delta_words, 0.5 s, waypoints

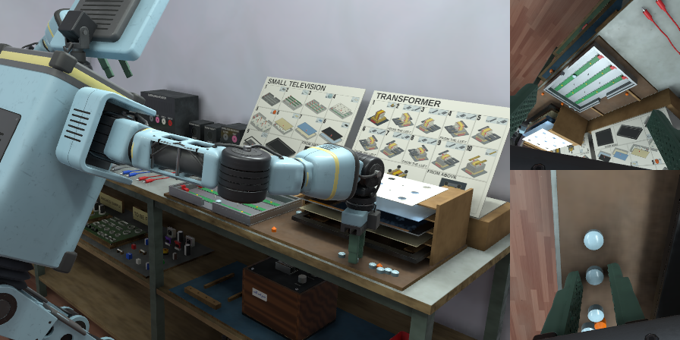R 249 528 1142, 0 100 0, 48 0 87, 27. L -415 179 1669, 44 88 -19, 24 9 97, 110. Base. Camera 1353, 1 28 96, 100 -3 0

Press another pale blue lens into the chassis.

R down 2 tipaway 0 close 18 L right 0 B500500500
